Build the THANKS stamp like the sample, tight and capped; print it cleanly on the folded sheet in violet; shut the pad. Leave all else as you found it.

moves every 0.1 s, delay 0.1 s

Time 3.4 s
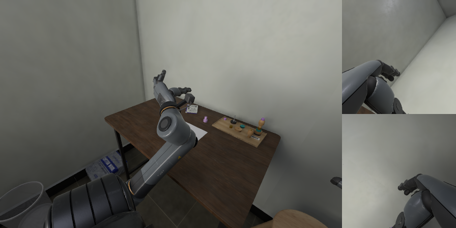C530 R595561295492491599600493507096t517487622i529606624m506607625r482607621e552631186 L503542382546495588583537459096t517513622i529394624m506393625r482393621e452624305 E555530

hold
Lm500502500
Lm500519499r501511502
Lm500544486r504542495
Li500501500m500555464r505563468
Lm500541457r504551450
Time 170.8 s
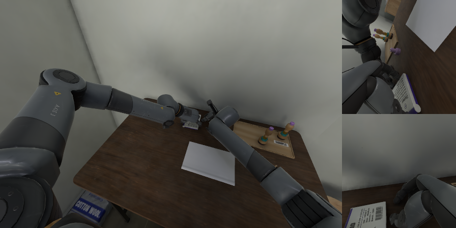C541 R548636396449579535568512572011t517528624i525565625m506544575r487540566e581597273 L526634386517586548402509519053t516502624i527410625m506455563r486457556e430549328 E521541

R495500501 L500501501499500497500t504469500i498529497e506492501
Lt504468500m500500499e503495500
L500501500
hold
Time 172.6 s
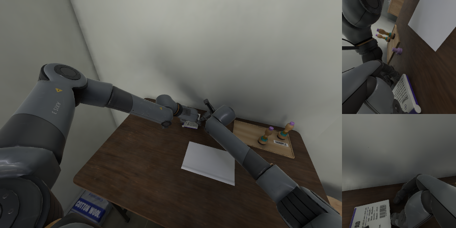C541 R545635397449579535568512572009t516530623i525565625m506544575r487540566e578596275 L526634387519586547402512518052t516502624i527412625m506455563r486457556e432546328 E521541

Rt503494501
hold
Rt503493502
hold
Rt503492502
R495500502 L503502497499501497500e506493501
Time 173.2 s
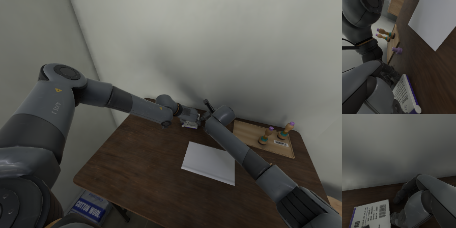C541 R544635397449579535568511572008t517530623i525565625m506544575r487540566e578596275 L526634387519586547402512518053t516503624i527413625m506455563r486457556e432546328 E521541

Rt503491501 L503502498499501496500e509489501
R494501501 L502502498499501495500
R494501501t503491501 L502501498498501493500
L501501498497501491500
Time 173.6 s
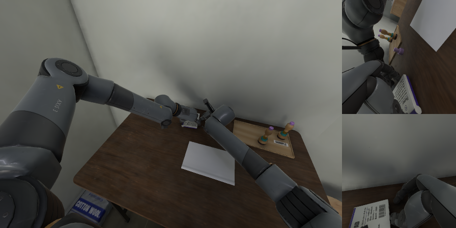C541 R544635398449579535568511572009t517529623i525565625m506544575r487540566e578596275 L525633387523586546403516518053t515504623i527414626m506455563r486457556e433543328 E521541

R494500502t503490502 L501502498497502491500
L502503498497502491500
Rt503490502 L502503498497501491500
R493500502500500501500t502489502 L501504499497501490500t506466500i498523497e504505502
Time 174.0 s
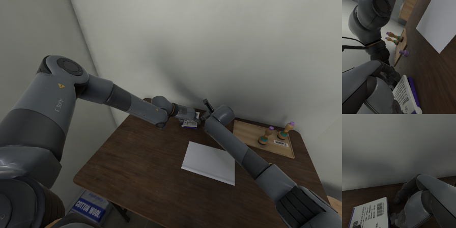C541 R544635398450579535568511572009t517529623i525565625m506544575r487540566e578596276 L525632387531584544405527517053t514505623i527415626m506455563r486457556e434541328 E521541

L502504499497502490500e504506502
L503505499t504466500i498524496
hold
Rt503489501
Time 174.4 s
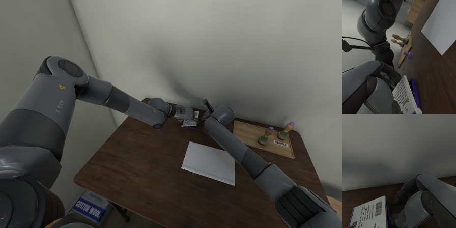C541 R544636398450579535568512572010t516529624i525565625m506544575r487540566e577596276 L525631387538583542407534516053t513505623i527416625m506455563r486457556e433542328 E521541

Rt503488501
R493501502
R494500502t504489502 Lt507468501i499520497
R499500500t504489502 Lt507472502i499515499
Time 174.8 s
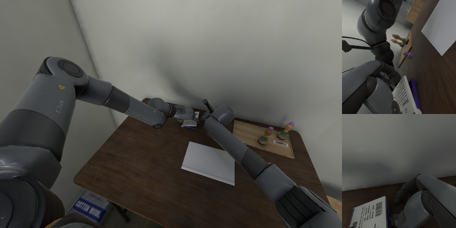C541 R544636398450579535568512572010t516528623i525565625m506544575r487540566e577596276 L525631387538583542407534516053t511506623i527417625m506455563r486457556e433542328 E521541

R505499499 L503506500499502497500t507476502i499512499
R507496501 L503505500499502496500t506478502i499510499
R506494506 L502505500499502494500t507480502i499509499
R500494509t501498500 L501504500498502493500t507482503i499509500
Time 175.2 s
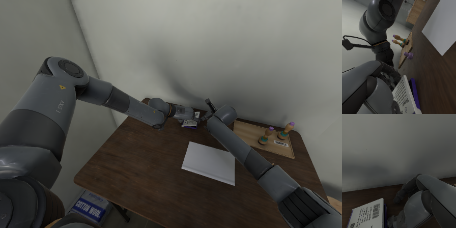C541 R547634398449579535568512572019t519520625i525565625m506544575r487540566e579596275 L525631387540582541408536516053t512505623i527416625m506455563r486457556e433542328 E521541

R494495511t501501500 L500503500497501492500t507483502i499508500
R490498509t498507499 L499503500497501491500t507486502
R488499507t498509499 L499503500497501491500t507488502i499510500
R491500504t499508499 L499504500497501491500
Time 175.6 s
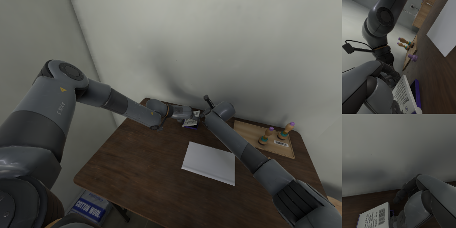C541 R544632401449579535568512572016t517523624i525565625m506544575r487540566e576594278 L525630387548579539412545516052t512503623i527414625m506455563r486457556e433544328 E521541

Rt500506499 L500504500497501491500i499509500
L500505499
L501506499498501497500t506486501i499510499
Rt501500500 Lt506487501
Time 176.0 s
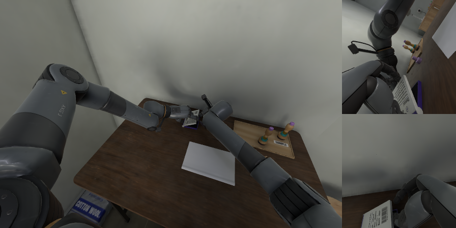C541 R542632402449578535568512572008t516530623i525565625m506544575r487540566e574593279 L524629387554576537416552515051t512502623i527414626m506455563r486457556e432546328 E521541

L502506499499500498500
Rt501499500 L502506499i499510500
Lt507488502
Rt501498501
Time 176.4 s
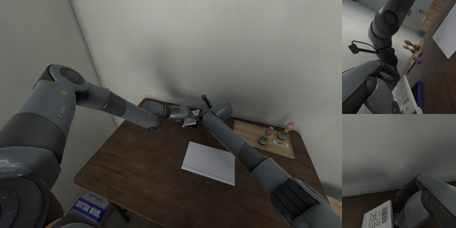C541 R542632402449578535568512572010t517528624i525565625m506544575r487540566e574593279 L524629387554575537416553515051t512501623i527414625m506455563r486457556e431546328 E521541

hold
hold
R501502501t501498500
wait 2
R500501501
hold
L501501501500500500500
hold
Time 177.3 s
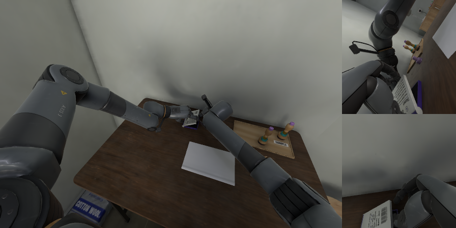C541 R543633402449578535568512572011t517527624i525565625m506544575r487540566e574593279 L524629387554575537416553515051t512501623i527414625m506455563r486457556e431546328 E521541

hold
Rt499500500
Rt499501500 L500502500t504490501
L500500500500500500500
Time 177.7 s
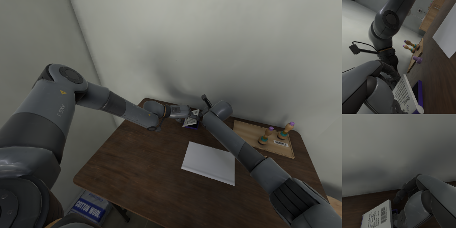C541 R542633402449578535568512572011t517527624i525565625m506544575r487540566e574593279 L524629387554575538416552515050t515501624i527413625m506455563r486457556e431546328 E521541

hold
hold
Lt502491501i499512500
L500500500
hold
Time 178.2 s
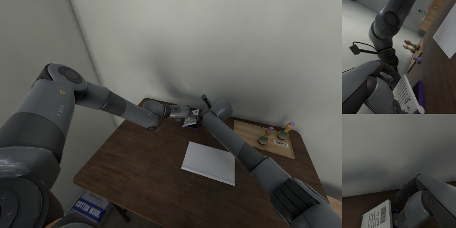C541 R542633402449578535568512572011t517528624i525565625m506544575r487540566e574593279 L524628387554575538416552515049t516500624i527414625m506455563r486457556e431546328 E521541

Lt502489501i500508500
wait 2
Lt501497500i500504500
Lt500501500i500501500
Lt500502500i500500501
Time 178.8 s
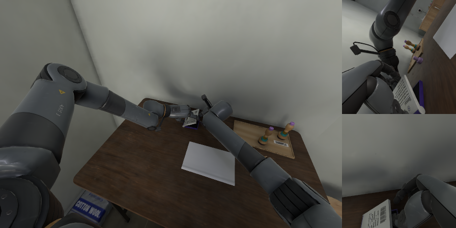C541 R542633402449578535568512572011t517528624i525565625m506544575r487540566e574593279 L524628387554575538416552515047t515498624i527413625m506455563r486457556e431546328 E521541

Lt500503500i500499500
Lt501503500i500499500
Lt501505500i500497500
Lt502511498i501487499m500501505r500502504
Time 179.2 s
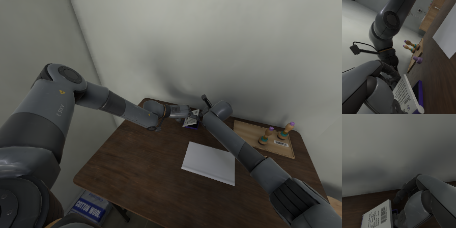C541 R542633401449578535568512572011t517528624i525565625m506544575r487540566e574593279 L524628387554576537416552515052t515502624i527411626m506455563r486457556e431546327 E521541

Lt502512498i501487499m500500506r500503506
Lt503512497i501492499m500499507r500502507
Lt503510497m500500506r500501506
Lt503509497m500501505r500500505
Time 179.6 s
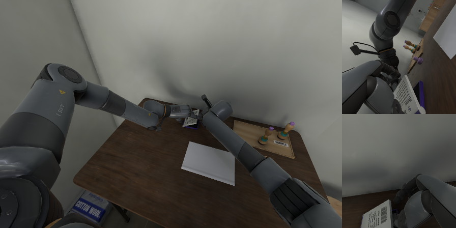C541 R542633402449578535568512572011t517528624i525565625m506544575r487540566e574593279 L524628387554575538416552515067t516510623i529398625m506455570r487460563e431546328 E521541

Lt503508497m500501504
L499505500t503507497
L499507499498500499500t503505498
L499507499498500498500t503503499
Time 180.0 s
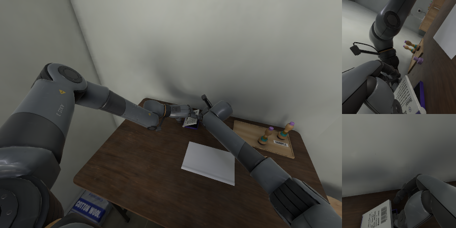C541 R542633402449578535568512572011t517528624i525565625m506544575r487540566e574593279 L524628387554575538416552516069t516512621i529399625m506456575r487460567e431546328 E521541

L499505500t505501500
L499503500t506500501
L499500500t506499501
L496496498t506498501
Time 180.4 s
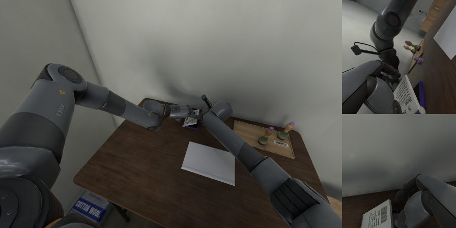C541 R542633402449578535568512572010t517528624i525565625m506544575r487540566e574593279 L524628387555575537417553515067t516511622i529399625m506456575r487460567e431546328 E521541

L493490494499500499500t506497501
L490484493t502499501
L490480493t497501500
L491478494t496500500
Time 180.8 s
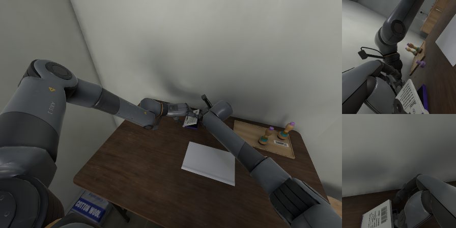C541 R542633402449578535568512572010t517528624i525565625m506544575r487540566e574593279 L521623385555575537417554515065t521509623i529399625m506456575r487460567e427543326 E521541

L492477495t496500500
L493480496
R500500500 L495483497e488494493
L497489498
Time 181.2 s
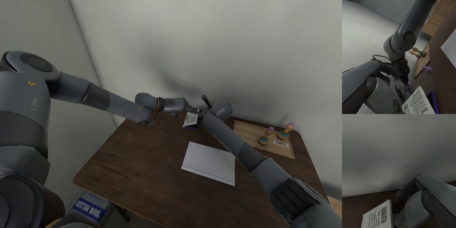C541 R542633402449578535568512572010t517528624i525565625m506544575r487540566e574593279 L517614382555575537417554515066t517509623i529399625m506456575r487460567e421537322 E521541

hold
hold
hold
hold
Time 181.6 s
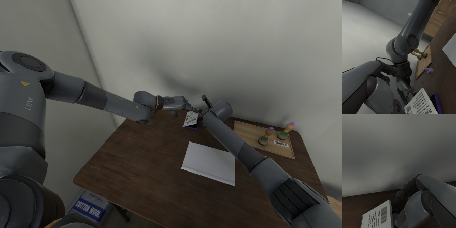C541 R542633402449578535568512572011t517528624i525565625m506544575r487540566e574593278 L517612382555575536417554515065t517509623i529399625m506456575r487460567e418537321 E521541

hold
Le493510498
Le487518496
L499500500e485522495
Le487520495
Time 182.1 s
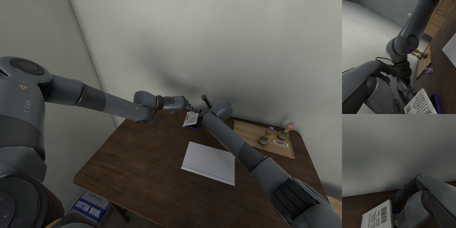C541 R542633402449578535568512572010t517528624i525565625m506544575r487540566e574593279 L517612382555575536417554515065t517509623i529399625m506456575r487460567e416540320 E521541

Le489519495
Le490519495
Le492519496
R499496501 L499496500
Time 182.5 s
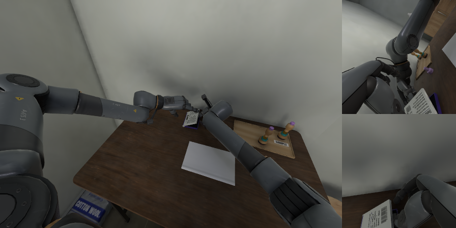C541 R542632402449578535568512572011t517528624i525565625m506544575r487540566e574593279 L517612382555575536417554514065t517509623i529399625m506456575r487460567e411548318 E521541

R497490501500499500500 L497492498e494502496
R495486501500498500500 L496487495
R495486501 L493484493
R493487502500499500500 L493485494498498499500
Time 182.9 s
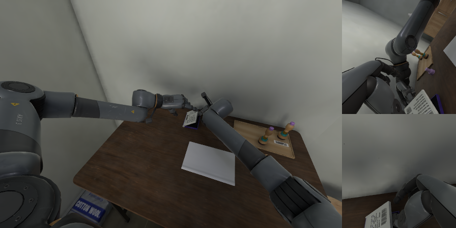C541 R541629402448578534567512573010t517528624i525565625m506544575r487540566e574592279 L516609381555575536417554514065t517509623i529399625m506456575r487460567e408550316 E521541

R491488502 L495492496494494499500
R490489503 L497497497491491498500
R490490504 L498498498489490497500
R489491503 L499498498489489497500
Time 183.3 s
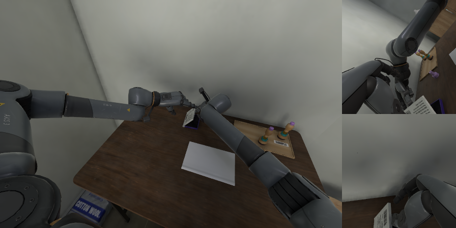C541 R538624403448578534566512574010t517528624i525565625m506544575r487540566e573590281 L513605379554577535417556504065t517509623i529399625m506456575r487460567e404549313 E521541

R487492503 L498498498489489497500
R488493503 L497499497489489497500
R490495503 L498499497489489497500
R492497503 L498499496488490498500
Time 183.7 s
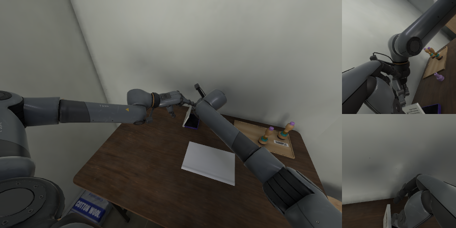C541 R533621404448578534566512574010t517528624i525565625m506544575r487540566e569588283 L513604378552580530421559481065t517509623i529399625m506456575r487460567e400554309 E521541

R493497502 L496497497489490498500
R495498501 L496496497489489497500e495541484
L496498497489488497500e498539485
R505498498 L495498498489488497500e500531487
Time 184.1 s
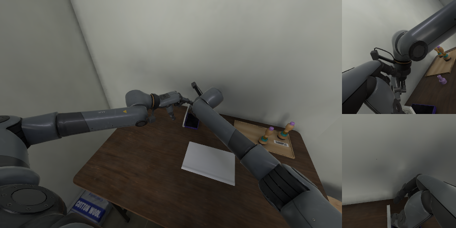C541 R530620405448579534567512574010t517528624i525565625m506544575r487540566e567587284 L511604376551583524428556459065t517509623i529399625m506456575r487460567e397569303 E521541

R516496495 L497497497490489497500
R523486492 L497497497489489497500
R524472490 L497498497489489497500
R527467485e530498491 L497498496489489497500
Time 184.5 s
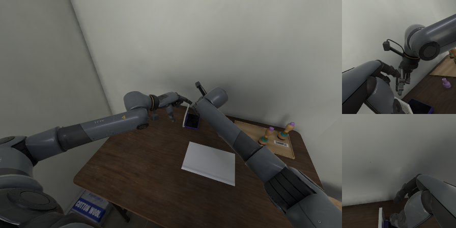C541 R535617403448578534567512574011t517528624i525565625m506544575r487540566e572588282 L510604375551584519440551438065t517509623i529399625m506456575r487460567e397581298 E521541

R533472478e535502485 L496498496489489498500
R540480472499502499500e536506479 L497498496489489498500
R543487470499503499500e533508476 L497499496489489497500
R543491470499504500500e531508473 L496498497489489497500
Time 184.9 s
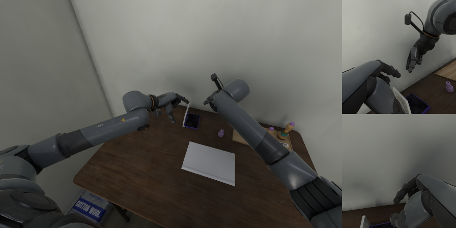C541 R549605395449579535568512573011t517528624i525565625m506544575r487540566e586589276 L508603373552584513453541422065t517509623i529399625m506456575r487460567e399587296 E521541

R543494469499504500500e529508472 L496499497489489498500
R543495469499504499500e528507470 L497498497489489498500
R544496469499503499500e526505470 L497499496488490497500
R544496470499503500500e524503469 L497498496489490497500
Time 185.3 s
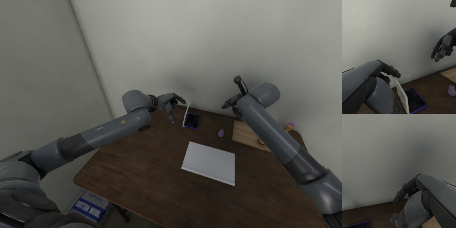C541 R568602382452579537572511568011t517528624i525565625m506544575r487540566e599592265 L506602371554584508469529409065t517509623i529399625m506456575r487460567e400591295 E521541

R544496469499503500500e523502467 L496499496489489498500
R544496469499504499500e521500467 L496499496489489498500
R544498469499505499500 L496498497489489497500
R543500469499505499500 L496498497489489497500
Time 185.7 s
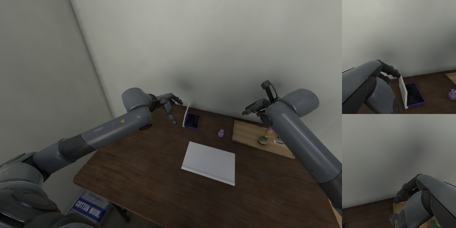C541 R587600369454580539576512564011t517528624i525565625m506544575r487540566e608593251 L505602370557582503485514402065t517509623i529399625m506456575r487460567e402593295 E521541

R543503470 L497499497489490498500
R540508472500501500500 L497499497491492498500
R536514475500501500500 L498499497493493499500
R527518481e506500475 L498500498494495499500
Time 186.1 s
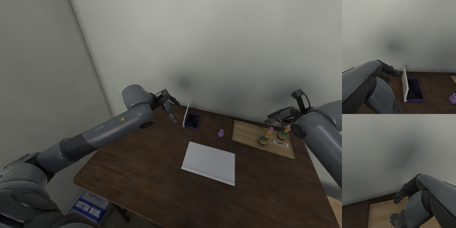C541 R605602357457580541579511561011t517528624i525565625m506544575r487540566e615593236 L504601368560580499500499400065t517509623i529399625m506456575r487460567e403594295 E521541

R517518489 L498500499495496499500
R508513495
L500499500499499500500
hold
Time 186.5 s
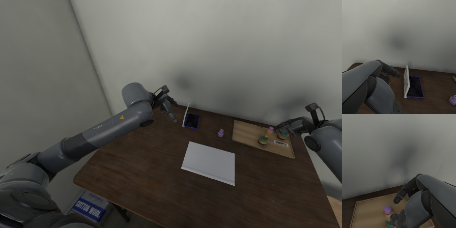C541 R613608351457580541579512560011t517528624i525565625m506544575r487540566e616594228 L503601368561579498506492401065t517509623i529399625m506456575r487460567e404594296 E521541

L500500499
hold
hold
hold
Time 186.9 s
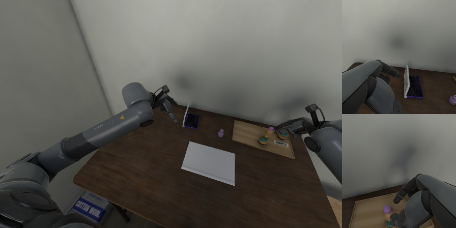C541 R614609351457581541579511560011t517528624i525565625m506544575r487540566e616594228 L503601367561579497507492401065t517509623i529399625m506456575r487460567e404594296 E521541

R499499499
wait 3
Rt500494500i500506500
Rt500489500i501511500
hold
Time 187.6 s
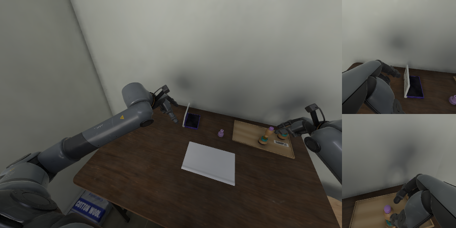C541 R613608351457581541579511560012t517527624i525567625m506544575r487540566e616594228 L503601367561579497507492401065t517509623i529399625m506456575r487460567e404594296 E521541

hold
hold
hold
hold
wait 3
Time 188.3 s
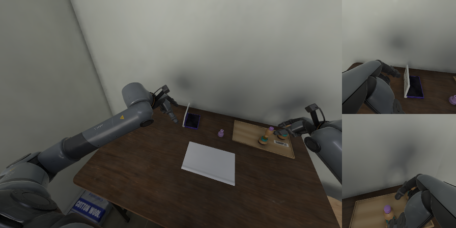C541 R613608351457581541579511560027t517517624i526576625m506544575r487540566e616594228 L503601367561579497507492401065t517509623i529399625m506456575r487460567e404594296 E521541

R500504503
R499510507
R496515510
R493517510
R493515508
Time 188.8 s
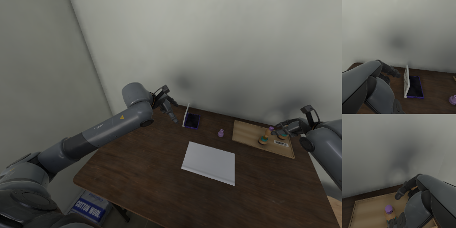C541 R612612353457581541579512560027t517517624i526576625m506544575r487540566e615595230 L503601367561579497507492401065t517509623i529399625m506456575r487460567e404594296 E521541

R494511506
R497507504
hold
hold
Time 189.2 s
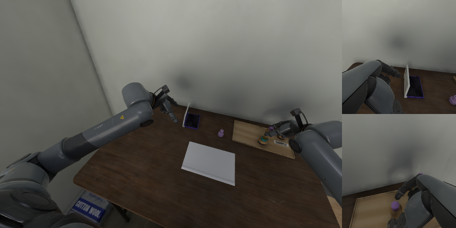C541 R610617356457581541579511560027t517517624i526576625m506544575r487540566e613598232 L503601367561579497507492401065t517509623i529399625m506456575r487460567e404594296 E521541

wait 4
R500500499
hold
hold
Rt500501500i500499500
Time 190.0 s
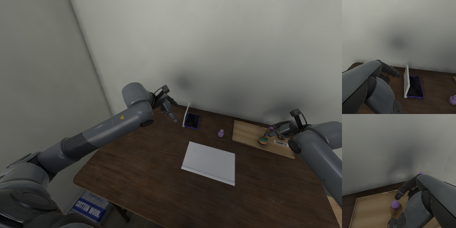C541 R610617356457581541579511560027t517517624i526576625m506544575r487540566e613598232 L503601367561579497507492401065t517509623i529399625m506456575r487460567e404594296 E521541

Rt500506500i499495500
hold
Rt500505500i499495500
Rt500504500i499494500
Rt500504500i499494500
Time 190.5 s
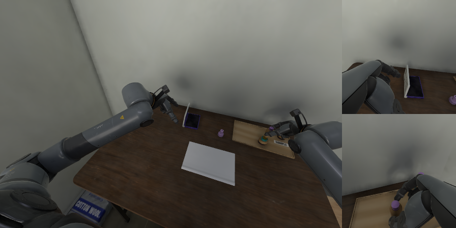C541 R610617356457581541579511560018t517523624i526571625m506544575r487540566e613598232 L503601367561579497507492401065t517509623i529399625m506456575r487460567e404594296 E521541

Rt500504500i499494500
Rt500505500i499494500
Rt500502500i499494500
Rt501507498i500492497
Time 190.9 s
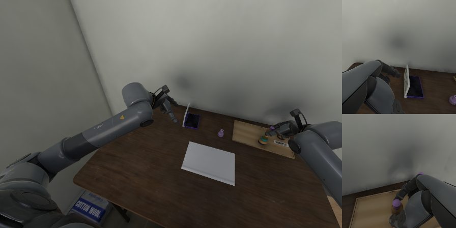C541 R610617356457581541579511560012t516526624i525564626m506544575r487540566e613598232 L503601367561579497507492401065t517509623i529399625m506456575r487460567e404594296 E521541

Rt502519494i498482492m500500497r500501498
Rt504531488i498473486r500500497
Rt505532488i498472486m500500497
Ri498472486m500500497r500500497
